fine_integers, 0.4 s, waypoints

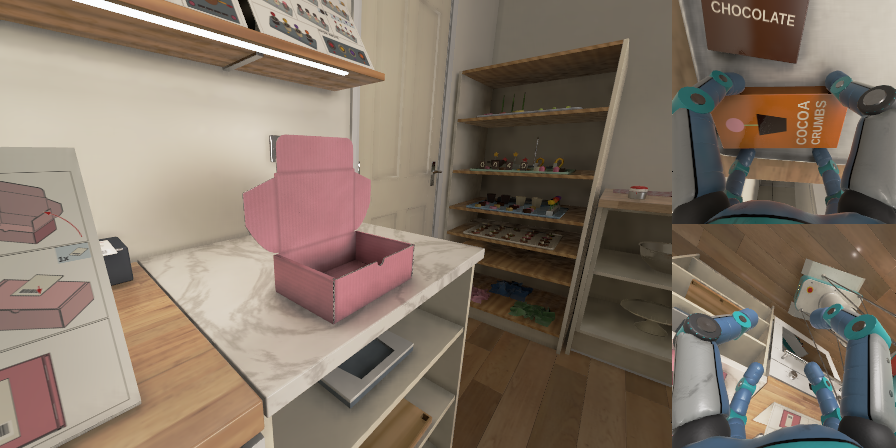R 411 -183 284, -1 0 -100, -88 48 1, 61, tips 0 -38 123, 38 0 123, 0 37 123, -37 0 123. L 73 824 21, -1 1 -100, 51 -86 -1, 89, tips 0 52 123, 50 0 123, 0 -51 123, -50 0 123. Base. Head 24 14. Camera 161 38 259, 89 40 -24, 41 -91 0
41108,-18275,28422,16053,-26931,-92,6145,0,-3759,12310,3752,0,12286,0,3726,12315,-3735,0,12284,7282,82420,2105,-30160,-8301,60,8946,0,5229,12334,5017,0,12330,0,-5056,12318,-4998,0,12316,0,0,0,4202,2428

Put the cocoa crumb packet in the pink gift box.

41137,-18280,28408,15876,-26997,-43,6186,0,-3733,12312,3790,0,12299,0,3714,12285,-3850,0,12271,7202,82475,1597,-30114,-8412,29,8964,0,5198,12320,4960,0,12321,0,-5091,12317,-5040,0,12314,-16,-8,12,4179,2430
